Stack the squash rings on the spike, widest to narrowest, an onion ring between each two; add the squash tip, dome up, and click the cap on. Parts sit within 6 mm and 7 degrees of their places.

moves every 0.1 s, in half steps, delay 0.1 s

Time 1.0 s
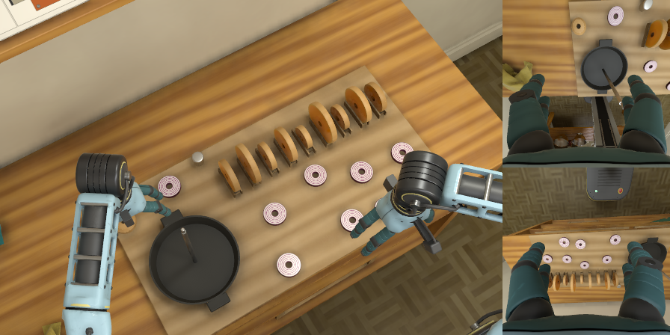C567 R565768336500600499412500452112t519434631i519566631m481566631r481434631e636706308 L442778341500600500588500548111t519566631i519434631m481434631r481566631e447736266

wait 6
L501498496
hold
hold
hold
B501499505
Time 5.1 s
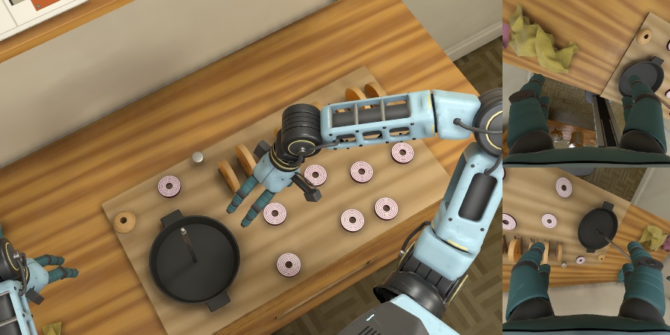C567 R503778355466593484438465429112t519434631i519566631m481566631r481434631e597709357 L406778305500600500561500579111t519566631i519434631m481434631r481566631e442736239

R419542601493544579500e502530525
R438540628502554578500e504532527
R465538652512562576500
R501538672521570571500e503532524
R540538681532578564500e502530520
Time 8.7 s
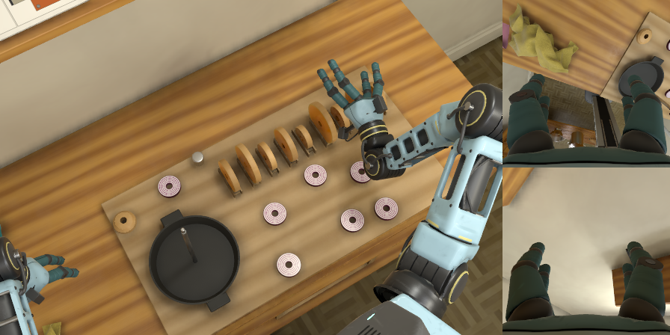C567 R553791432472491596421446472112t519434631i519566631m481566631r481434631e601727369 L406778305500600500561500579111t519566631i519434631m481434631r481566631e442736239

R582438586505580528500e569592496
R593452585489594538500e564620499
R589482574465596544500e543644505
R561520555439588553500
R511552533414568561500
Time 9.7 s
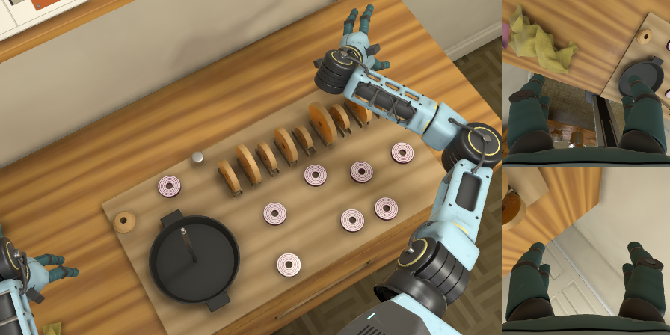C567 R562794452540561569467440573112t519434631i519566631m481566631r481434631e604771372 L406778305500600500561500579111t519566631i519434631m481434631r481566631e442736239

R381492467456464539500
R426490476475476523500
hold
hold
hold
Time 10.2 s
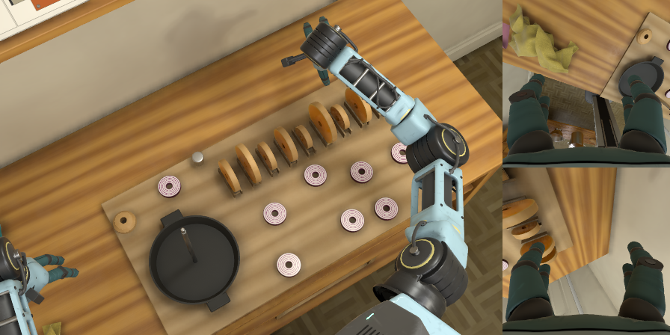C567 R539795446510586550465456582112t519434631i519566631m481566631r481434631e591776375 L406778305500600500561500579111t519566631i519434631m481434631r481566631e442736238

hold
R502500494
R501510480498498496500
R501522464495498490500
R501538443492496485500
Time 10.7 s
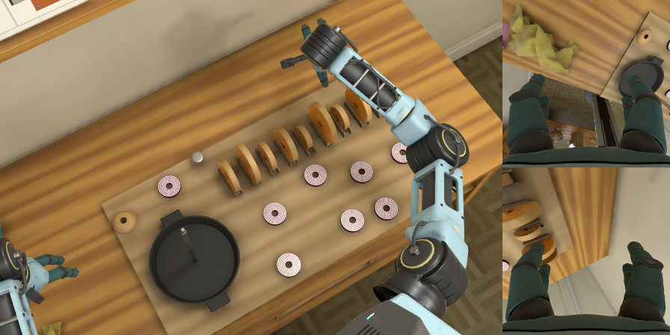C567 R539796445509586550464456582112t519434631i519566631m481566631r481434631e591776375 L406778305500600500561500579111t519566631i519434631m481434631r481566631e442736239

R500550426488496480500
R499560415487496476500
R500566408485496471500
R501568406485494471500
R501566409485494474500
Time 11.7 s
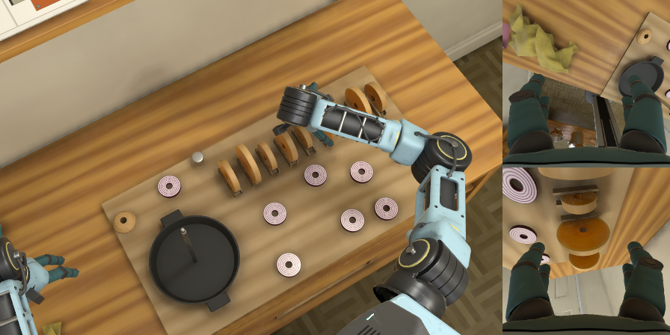C567 R539816417531587538449481584112t519434631i519566631m481566631r481434631e594781372 L406778305500600500561500579111t519566631i519434631m481434631r481566631e442736239

hold
hold
hold
R498510499
R497522503
R495538506
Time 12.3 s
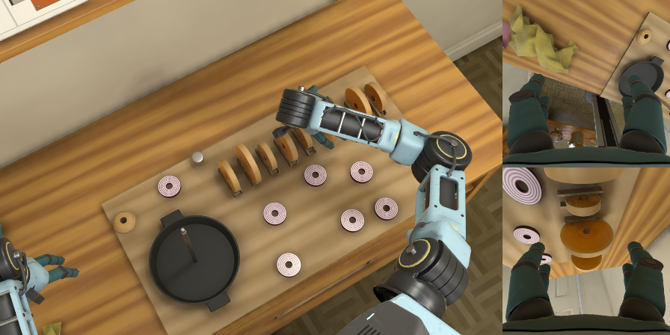C567 R539817416532587537449483584112t519434631i519566631m481566631r481434631e594781373 L406778305500600500561500579111t519566631i519434631m481434631r481566631e442736239

R494550508
R492562509
R494568508
R494562508
R496554505
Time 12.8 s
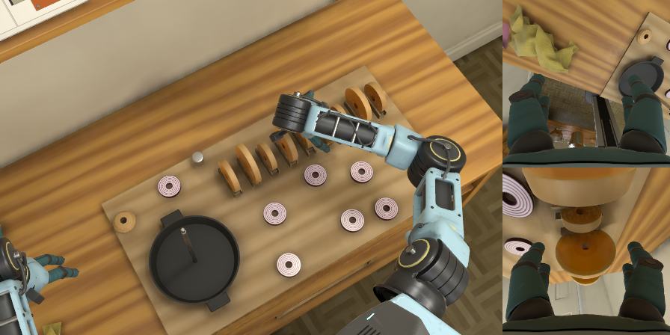C567 R538827418532587537450483585112t519434631i519566631m481566631r481434631e592784372 L406778305500600500561500579111t519566631i519434631m481434631r481566631e442736239

R497540503
R499528502
hold
hold
hold
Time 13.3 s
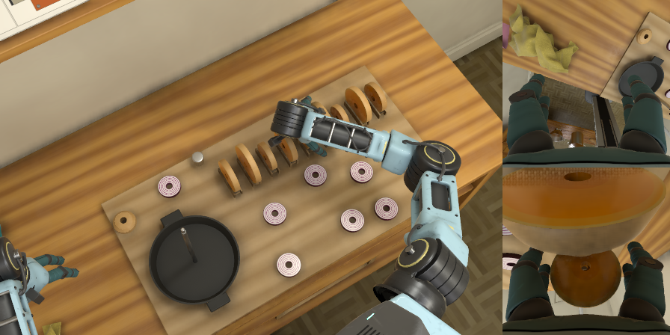C567 R537835419532587537450483585112t519434631i519566631m481566631r481434631e591787371 L406778305500600500561500579111t519566631i519434631m481434631r481566631e442736239

hold
Rm500502499r500498499
Rm500500499r500500499
hold
Rm500499500r500502500
Rm500497501r500503501
Rm500497501r500504501
hold
Rm500498500
Rm500498500r500503500
Rm500498500
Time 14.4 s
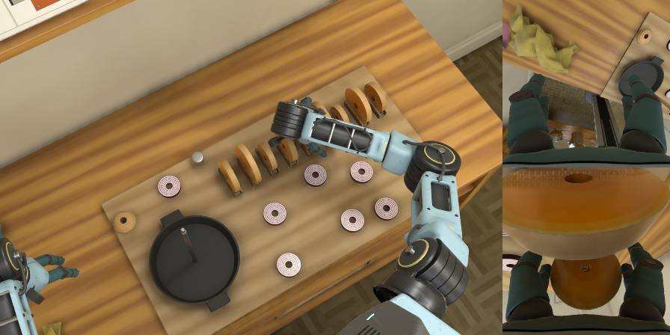C567 R537836419532587537449483584112t519434631i519566631m481563631r481437631e591787371 L406778305500600500561500579111t519566631i519434631m481434631r481566631e442736239

Rm500497500
hold
Rm500496501
Rm500495501r500502501
Rm500494501
R501496498
R503492497r500503501
R503482497m500497501r500504501
R501470496
R500454497
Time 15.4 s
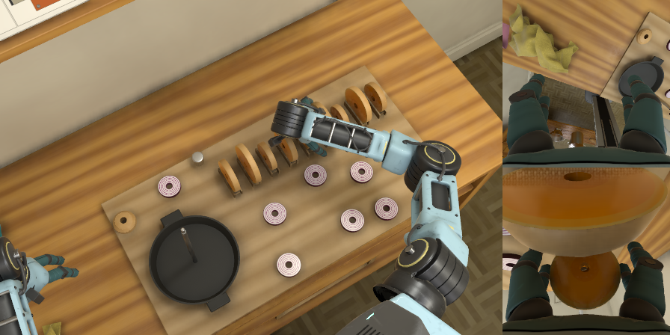C567 R537835419532587537449483584112t519434631i519566631m481558631r481437631e591787371 L406778305500600500561500579111t519566631i519434631m481434631r481566631e442736239

R500438494
R490424484496500507500
R478414471490500515500
R461406453482498524500e494466516
R448404440477496530500e496452520
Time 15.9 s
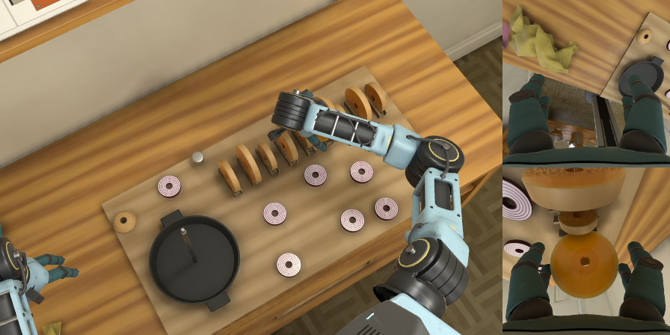C567 R536823418529589536450482585112t519434631i519566631m481557632r481439631e592784372 L406778305500600500561500579111t519566631i519434631m481434631r481566631e442736239

R439402427474496536500e499442523
R433402419471496541500e496444520
R428404412469496542500e496446517
R423406408468494544500e493450515
R422412404467494545500e487460512
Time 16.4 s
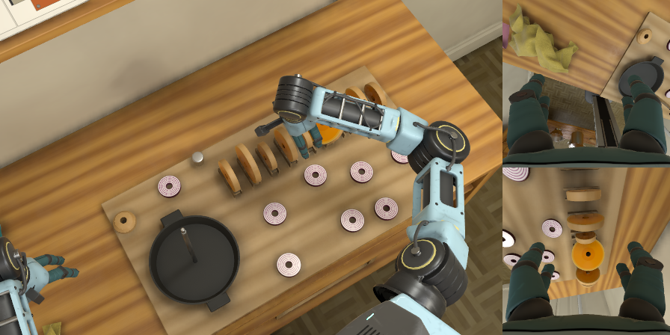C567 R523805404506598521451485586112t519434631i519566631m481556632r481441631e591774376 L406778305500600500561500579111t519566631i519434631m481434631r481566631e442736239

R418416401467494545500
R417420400465496544500
R415422399467494545500
R414428398467494545500
R412432396465494547500
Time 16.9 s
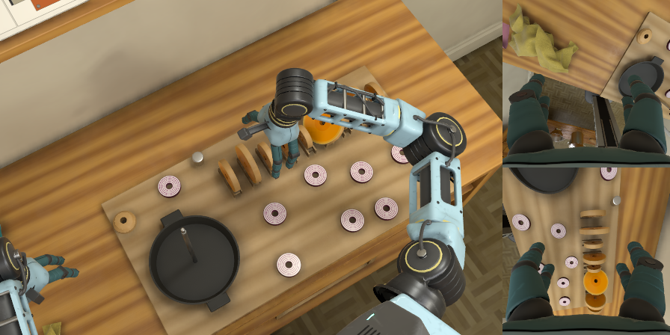C567 R507789385478597500452489587112t519434631i519566631m481556632r481441631e588770378 L406778305500600500561500579111t519566631i519434631m481434631r481566631e442736239

R411436395467494545500
R411442392467494545500
R409448391467494545500
R409454388465494547500
R411464392465496547500
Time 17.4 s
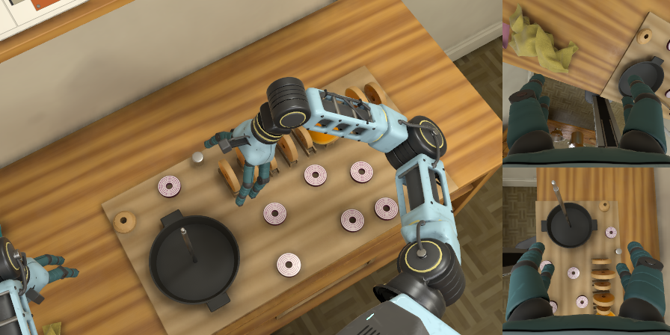C567 R489777365451585479451494587112t519434631i519566631m481556632r481441631e579774377 L406778305500600500561500579111t519566631i519434631m481434631r481566631e442736239

R415474396467496545500
R424488404468496544500
R433500412469496542500
R448514429473496538500
R462522443478496531500
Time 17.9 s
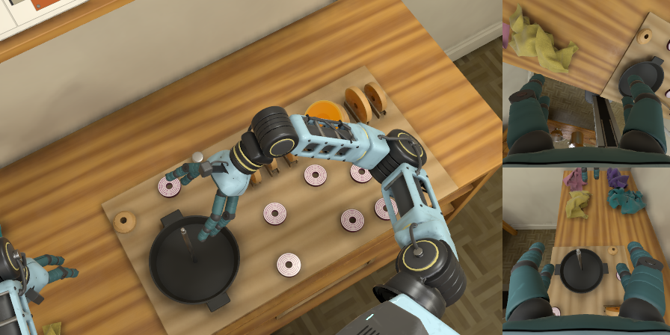C567 R473772345431561462450498587112t519434631i519566631m481556632r481441631e572783374 L406778305500600500561500579111t519566631i519434631m481434631r481566631e442736239

R476520464
R488514480492498512500
R495506490
hold
hold
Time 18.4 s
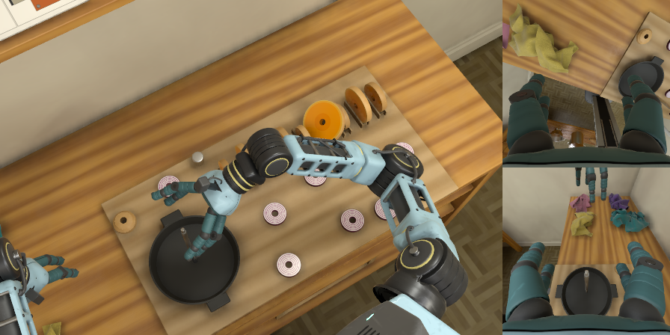C567 R467775338424547455449499586112t519434631i519566631m481556632r481441631e573790370 L406778305500600500561500579111t519566631i519434631m481434631r481566631e442736239

hold
hold
hold
R503500500
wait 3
R514506512501500498500m500510499r500493500
R526512528504500495500
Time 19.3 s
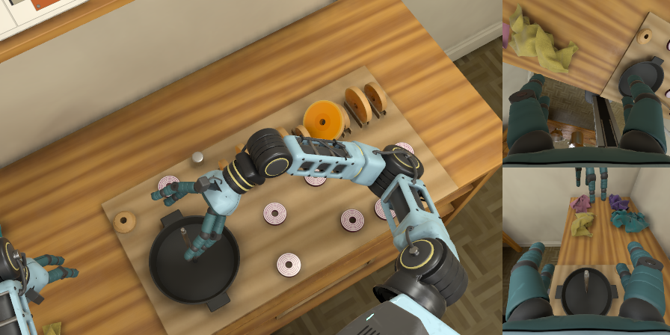C567 R467775338424547455448500586112t519434631i519566631m481556632r481441631e573791370 L406778305500600500561500579111t519566631i519434631m481434631r481566631e442736239

R543522545506498492500
R556528561508498488500
R567534573510496485500
R576538583511496483500
R584540590514494480500
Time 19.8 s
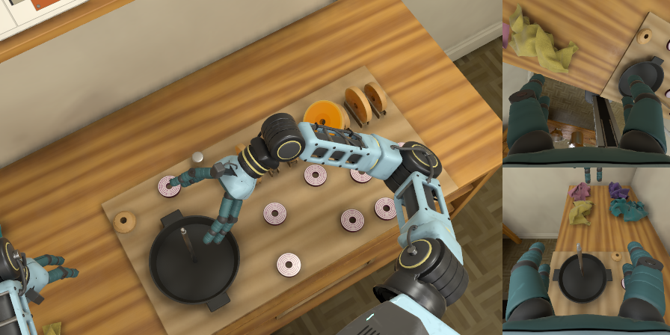C567 R476780349428554456447499585112t519434631i519566631m481566631r481434631e581789371 L406778305500600500561500579111t519566631i519434631m481434631r481566631e442736239

R588544597515494479500
R591546599518494476500
R593548603518494476500
R595548605518494473500
R595548605519492472500
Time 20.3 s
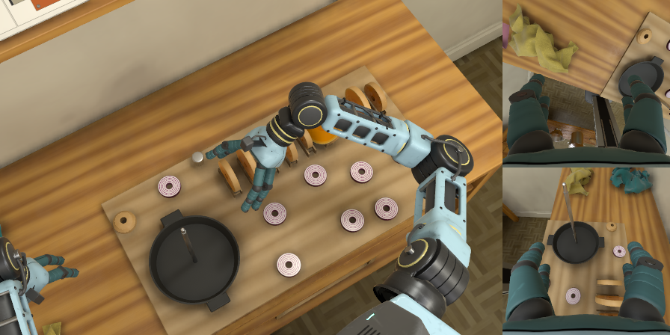C567 R493790368438567460444497583112t519434631i519566631m481566631r481434631e595783372 L406778305500600500561500579111t519566631i519434631m481434631r481566631e442736239

R595548605519492472500
R598548604519492472500
R598548604521494473500
R598548604521494473500
R596548603519494474500
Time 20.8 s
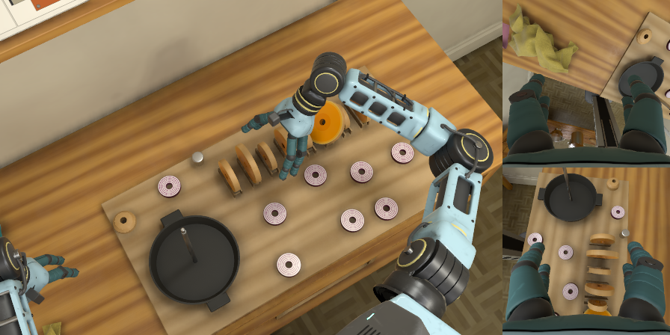C567 R512800390453581467440498580112t519434631i519566631m481566631r481434631e602776372 L406778305500600500561500579111t519566631i519434631m481434631r481566631e442736239

R593548601518494473500
R590548598516496475500
R587546592517496477500
R582542586515496479500
R574538576513496482500
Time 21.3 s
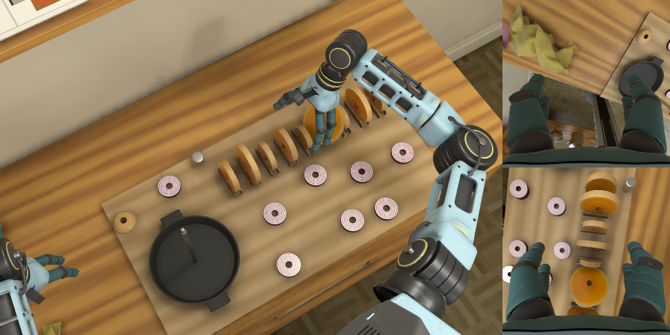C567 R529809410467591475436498577112t519434631i519566631m481566631r481434631e603773372 L406778305500600500561500579111t519566631i519434631m481434631r481566631e442736239

R563530565510496485500
R549526550509498487500
R532516533
hold
hold
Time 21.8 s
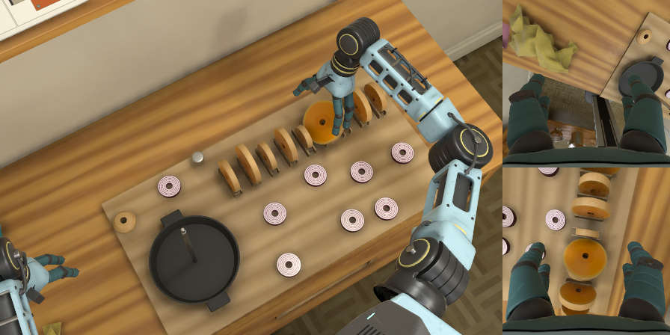C567 R540815422475594479435500576112t519434631i519566631m481566631r481434631e601773373 L406778305500600500561500579111t519566631i519434631m481434631r481566631e442736239

hold
hold
hold
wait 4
R498508496498500499500
R495522496493502496500
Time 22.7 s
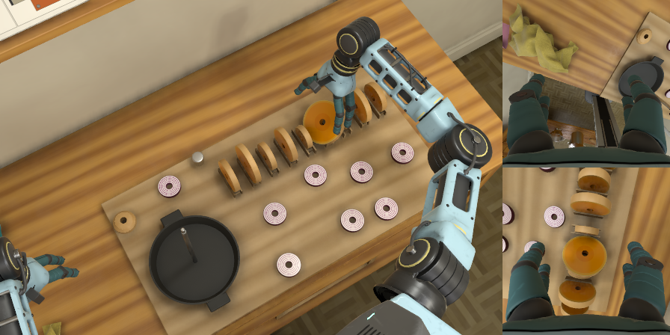C567 R540815422476595480435500576112t519434631i519566631m481566631r481434631e601773373 L406778305500600500561500579111t519566631i519434631m481434631r481566631e442736239

R493542496487504494500
R491556495484506491500
R494566492
R498570490
R502562491
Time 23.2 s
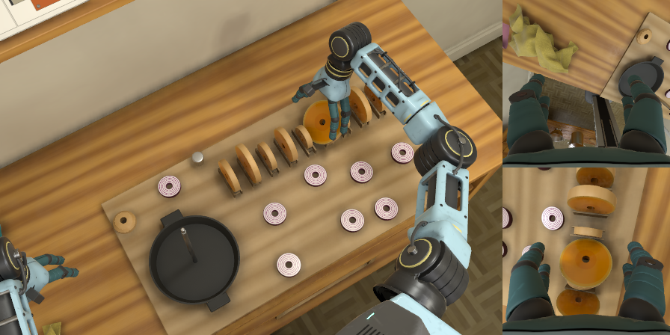C567 R539825422479594473437508577112t519434631i519566631m481566631r481434631e595777374 L406778305500600500561500579111t519566631i519434631m481434631r481566631e442736239

R504552493
R504536493
R502524494
hold
R500504497500500500500
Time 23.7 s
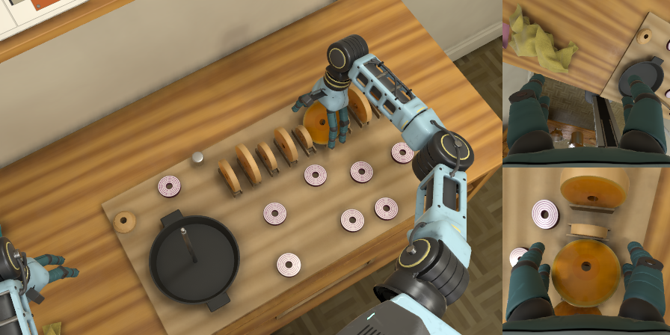C567 R539834421479594472437509577112t519434631i519566631m481566631r481434631e595780373 L406778305500600500561500579111t519566631i519434631m481434631r481566631e442736239

hold
hold
hold
Rt500506500i500494500m500494500r500506500
Rt500505501i500497501m500497501r500503501
Rt500506502i500490503m500490503r500511503
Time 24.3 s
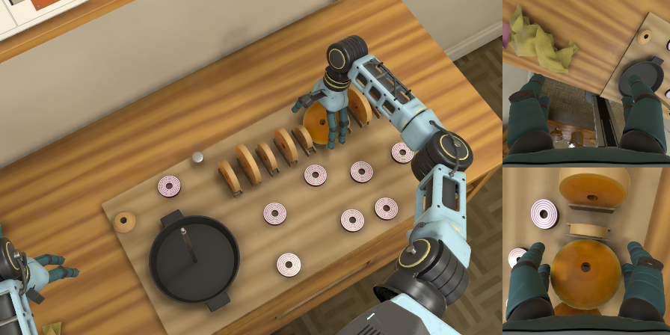C567 R539834421479594472437509577112t519435631i519565631m481565631r481435631e594780373 L406778305500600500561500579111t519566631i519434631m481434631r481566631e442736239

Rr500508503
Rt500505501i500490502m500489502r500512502
Rt500505500i500491501m500488502r500513502
Rt500505501i500492501m500487503r500514503
R503496497t500504501i500493501m500486503r500515503
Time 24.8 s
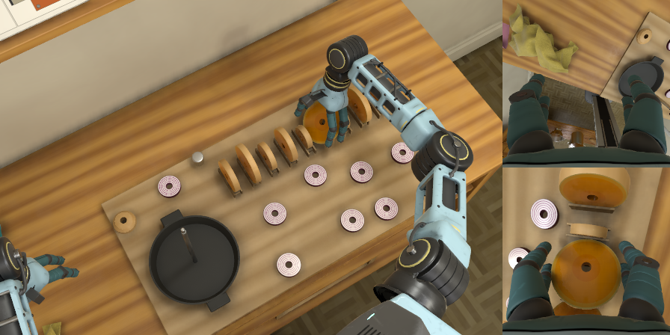C567 R539834421479594472437509577093t519444633i519553634m481560632r481439632e594780373 L406778305500600500561500579111t519566631i519434631m481434631r481566631e442736239

R503490497t500504501i500493501m500484503r500516503
R501480496t500504501i500493501m500483503r500517503
R501462496t500504500i500493500m500481503r500518503
R501444496t500504500i500494500m500480503r500520503
R506432492t500504500i500494500m500478503r500521503
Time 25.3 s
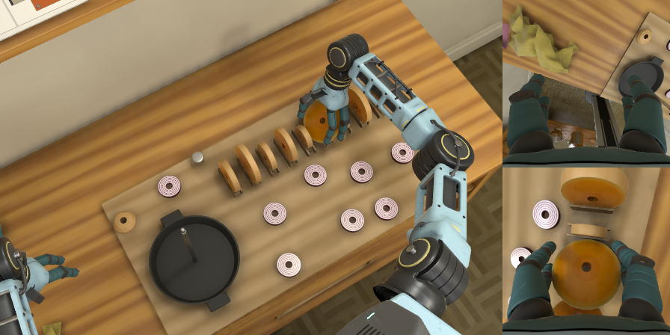C567 R539832421479594472437509577077t519450634i519543635m481559632r481441632e595780373 L406778305500600500561500579111t519566631i519434631m481434631r481566631e442736239

R508426488499500502500t500503500i500494500m500477503r500523503e515472505
R501422474496500505500t500503500i500494500m500476503r500524503
R488418461494500508500m500476503
R471416444494500510500t500502501
R456414431491500513500t500501501
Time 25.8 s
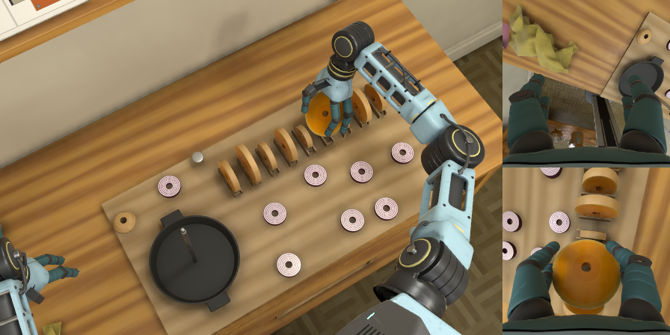C567 R539818418477593471437509577065t519455634i519535635m481558633r481442633e599774373 L406778305500600500561500579111t519566631i519434631m481434631r481566631e442736239

R444414418490500515500t500487497i500521496m500498498r500502498
R435416410487500518500t500488496m500498498
R427420404486500520500r500502498
R421422401485500521500m500496499r500503499
R415424399486500522500m500495500r500504500
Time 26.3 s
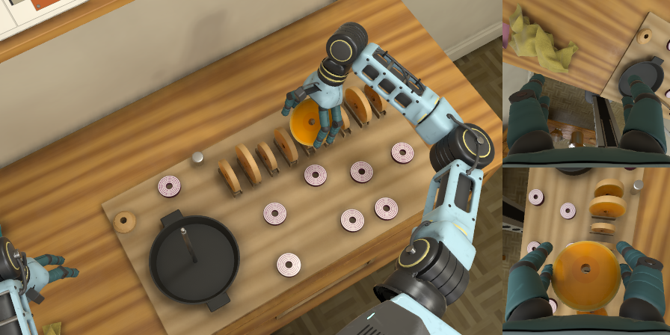C567 R528802404469589466437507577092t519444631i519552632m481559630r481441630e602772373 L406778305500600500561500579111t519566631i519434631m481434631r481566631e442736239

R412428396485498524500r500505500
R409432394485498524500m500494501r500506501
R407434394484500525500
R407438394484500525500i500501500m500493502r500507502e454526505
R405440393484500525500m500492502r500508502e448526506
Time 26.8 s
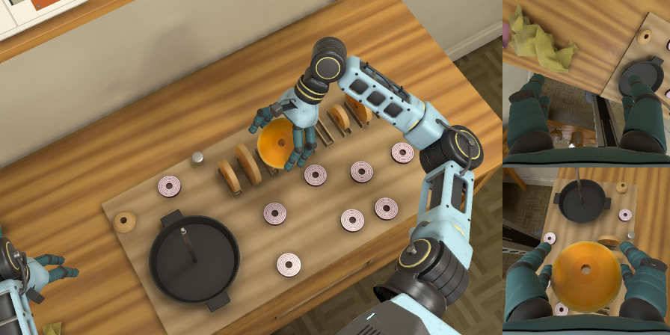C567 R511789384457580458436505576096t519444631i519555631m481559629r481441629e597776374 L406778305500600500561500579111t519566631i519434631m481434631r481566631e442736239

R404444391484500525500r500509503
R401448391484500525500m500491502
R401452391485500524500m500490503r500510503
R401458391486500522500
R402464393487500521500m500490503r500511502
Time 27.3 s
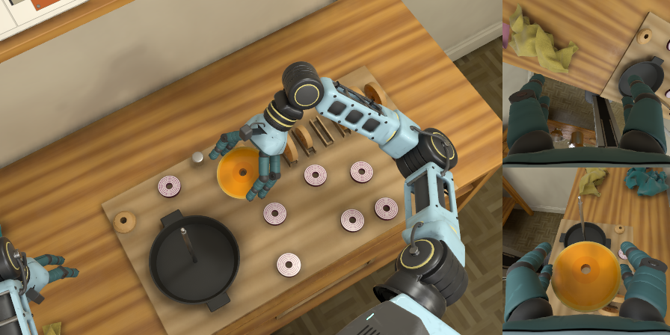C567 R492778364445568451435503576097t519444631i519556631m481558630r481441630e585781374 L406778305500600500561500579111t519566631i519434631m481434631r481566631e442736239

R405470395489500519500
R412480403490500518500m500489502r500512502
R419490413491500516500
R433504427494500513500m500488502r500513502
R447514445494500510500m500488502
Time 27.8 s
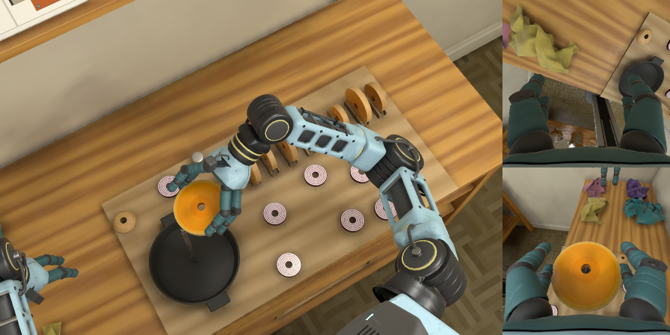C567 R474773344438557446435501576097t519444631i519556631m481558631r481441630e570786373 L406778305500600500561500579111t519566631i519434631m481434631r481566631e442736239

R467514464496500507500m500487502r500514503
R483508480
Rr500515503
Rm500486502
Rr500516502
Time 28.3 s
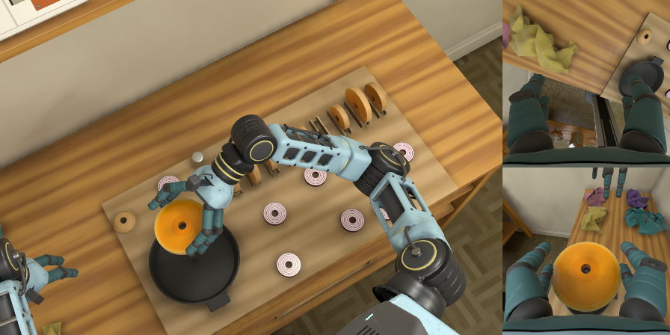C567 R467775337436553444434500576097t519444631i519556631m481558631r481441631e566788370 L406778305500600500561500579111t519566631i519434631m481434631r481566631e442736239

hold
Rm500485502r500517502
hold
R503498500r500517502
Rm500484502
Rr500518502
R503500500m500483502
hold
Rm500482503r500518502
Rr500519502
hold
R503498497499500502500m500481503
R501498496495500503500r500520502
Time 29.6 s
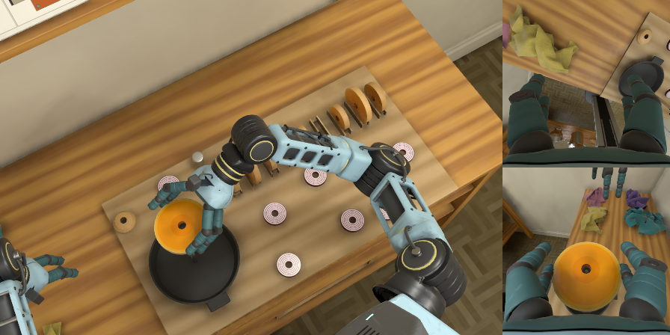C567 R467775338436553445435500576097t519444631i519556631m481558631r481442631e566789370 L406778305500600500561500579111t519566631i519434631m481434631r481566631e442736239

R501498496493500505500
R501498496492500506500m500480502
R500500497
R500506497r500521502
R501514498m500480502
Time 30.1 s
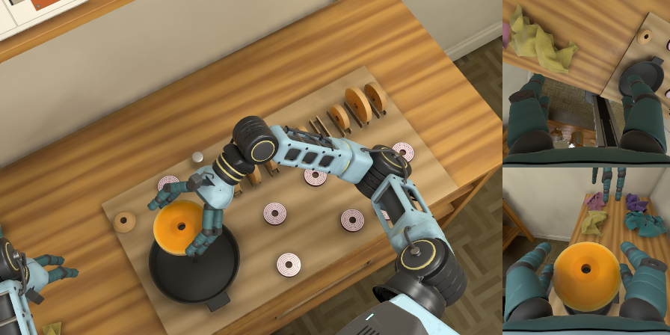C567 R466775337434549443435501576097t519444631i519556631m481558631r481442631e567790370 L406778305500600500561500579111t519566631i519434631m481434631r481566631e442736239

R503522497m500479502
R503532497r500522501
R503542497
R501558498m500479502
R501574498r500523502
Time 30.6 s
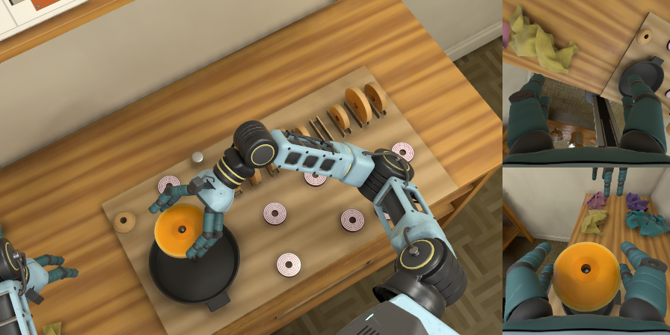C567 R466780337434548442435501576097t519444631i519556631m481557631r481442630e569793368 L406778305500600500561500579111t519566631i519434631m481434631r481566631e442736239

R501594498m500478502
R503612500
R503624500
R503630497r500524502
R503634497
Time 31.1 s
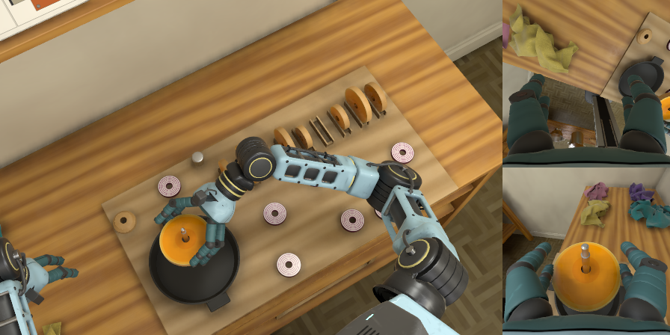C567 R466799337434548442435501576097t519444631i519556631m481557631r481442630e574799364 L406778305500600500561500579111t519566631i519434631m481434631r481566631e442736239

R503634497m500477502
R504632498r500525503
R503624497
R504610498
R504592498r500526502
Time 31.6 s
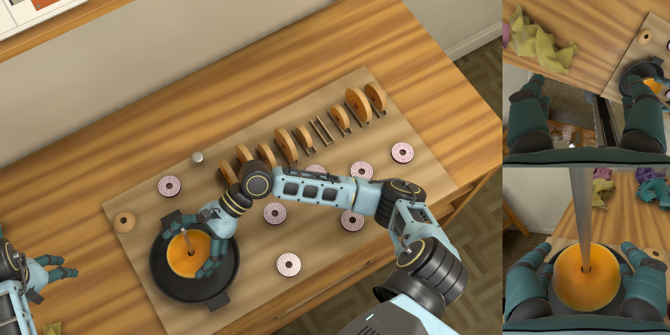C567 R466825337434548442434501575097t519444631i519556631m481557631r481443631e578806358 L406778305500600500561500579111t519566631i519434631m481434631r481566631e442736239

R504570498
R503546500m500476502
R503526500
Rr500527502
hold
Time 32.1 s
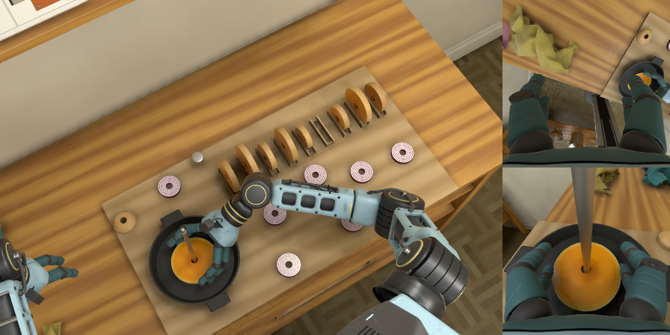C567 R466838337434548442435501576097t519444631i519556631m481557631r481443631e578809354 L406778305500600500561500579111t519566631i519434631m481434631r481566631e442736239

R501502498
Rm500475502
Rr500528502
hold
Rt500491500i500510500m500486506r500517506
Rm500487507r500516507
R501502498t500492500m500489506r500514506
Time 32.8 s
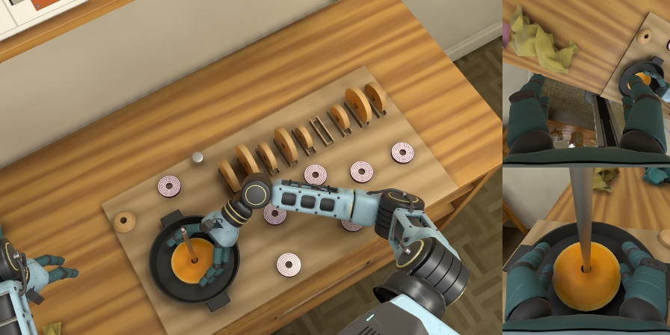C567 R466839337434548442435502576106t519439631i519561632m481558632r481443632e578809354 L406778305500600500561500579111t519566631i519434631m481434631r481566631e442736239

R501502498m500489505r500512505
Rm500490504r500511504
Rm500491503r500510503
Rm500492502r500509503
Rm500493501r500509502
R503502500m500494501r500507502
R509500505m500495500r500507501
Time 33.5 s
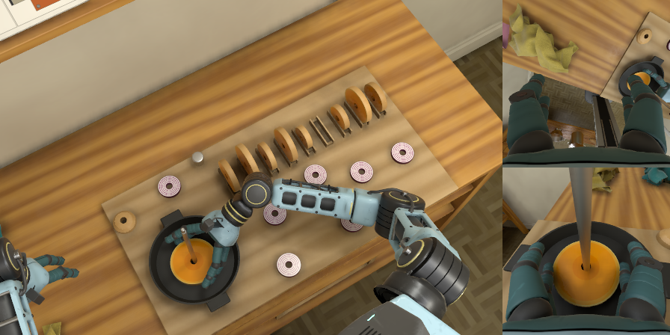C567 R467839337434549442435502576112t519433631i519566631m481560634r481440634e578809354 L406778305500600500561500579111t519566631i519434631m481434631r481566631e442736239

R521496515m500496500r500505501
R535492527m500497500r500504500
R550484540m500498500r500503500
R564476552m500499500r500501499
R578468548m500503499r500498499
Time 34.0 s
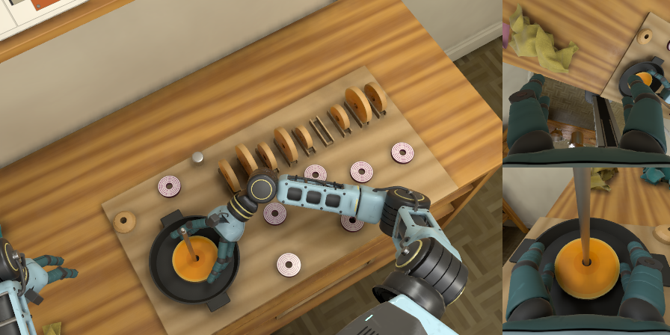C567 R471838341434549443435501576112t519434631i519566631m481560633r481442634e582808355 L405778305500600500561500579111t519566631i519434631m481434631r481566631e442736239

R592462534m500506498r500493498
R605460513499498502500m500506498r500492498
R616466494e612446504
R623474476497498503500
R629484463
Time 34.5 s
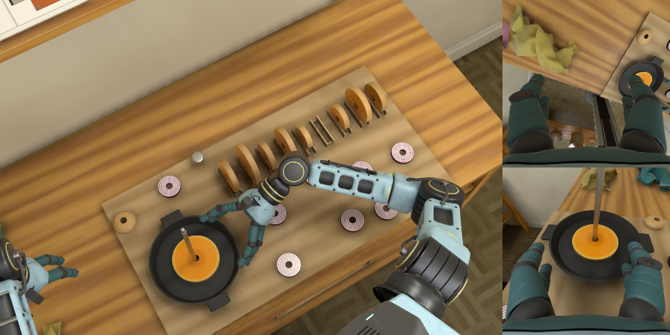C567 R488831348433548443435501576112t519434631i519566631m481565631r481436632e599801358 L406778305500600500561500579111t519566631i519434631m481434631r481566631e442736239

R626492455497498503500
R619498449
R605502451497498503500
R590504456
R567504465499498502500
